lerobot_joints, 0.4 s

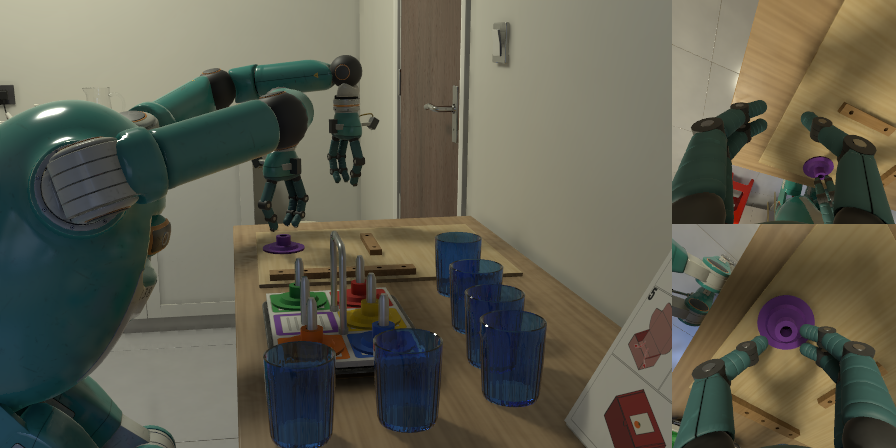R joints 138 3 -78 65 103 -88 47, 387 240 67, -2 1 -100, 71 70 -1, 35, tips 0 -27 145, 12 25 147, -12 25 146. L joints 122 92 -80 85 -77 96 -47, 547 421 122, 1 0 -100, 36 -93 1, 37, tips 0 28 146, 12 -27 147, -12 -27 147. Torso joints 317. Base. Camera 289 -1390 436, 12 97 -22, 99 -13 -1
{"right_j1.pos": 138.4, "right_j2.pos": 2.8, "right_j3.pos": -78.3, "right_j4.pos": 64.6, "right_j5.pos": 103.4, "right_j6.pos": -88.4, "right_j7.pos": 46.8, "right_grip.pos": 28, "right_thumb_x.pos": 0.0, "right_thumb_y.pos": -26.5, "right_thumb_z.pos": 145.3, "right_index_x.pos": 11.5, "right_index_y.pos": 25.3, "right_index_z.pos": 146.8, "right_middle_x.pos": -11.5, "right_middle_y.pos": 25.4, "right_middle_z.pos": 146.3, "left_j1.pos": 122.1, "left_j2.pos": 91.7, "left_j3.pos": -80.2, "left_j4.pos": 85.0, "left_j5.pos": -76.6, "left_j6.pos": 95.6, "left_j7.pos": -47.1, "left_grip.pos": 30, "left_thumb_x.pos": 0.0, "left_thumb_y.pos": 27.8, "left_thumb_z.pos": 145.8, "left_index_x.pos": 11.5, "left_index_y.pos": -26.8, "left_index_z.pos": 146.9, "left_middle_x.pos": -11.5, "left_middle_y.pos": -26.6, "left_middle_z.pos": 146.5, "t1.pos": 316.7, "forward.pos": 0.0, "left.pos": 0.0, "turn_left.pos": 0.0}

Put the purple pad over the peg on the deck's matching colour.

{"right_j1.pos": 136.5, "right_j2.pos": 1.9, "right_j3.pos": -81.1, "right_j4.pos": 64.7, "right_j5.pos": 102.6, "right_j6.pos": -85.4, "right_j7.pos": 46.7, "right_grip.pos": 20, "right_thumb_x.pos": 0.0, "right_thumb_y.pos": -22.5, "right_thumb_z.pos": 145.3, "right_index_x.pos": 11.5, "right_index_y.pos": 18.4, "right_index_z.pos": 146.9, "right_middle_x.pos": -11.5, "right_middle_y.pos": 21.4, "right_middle_z.pos": 146.3, "left_j1.pos": 122.0, "left_j2.pos": 91.6, "left_j3.pos": -80.2, "left_j4.pos": 85.0, "left_j5.pos": -76.6, "left_j6.pos": 95.5, "left_j7.pos": -47.1, "left_grip.pos": 30, "left_thumb_x.pos": 0.0, "left_thumb_y.pos": 27.9, "left_thumb_z.pos": 145.8, "left_index_x.pos": 11.5, "left_index_y.pos": -26.8, "left_index_z.pos": 146.8, "left_middle_x.pos": -11.5, "left_middle_y.pos": -27.5, "left_middle_z.pos": 146.5, "t1.pos": 317.8, "forward.pos": -0.1, "left.pos": -0.3, "turn_left.pos": 0.0}
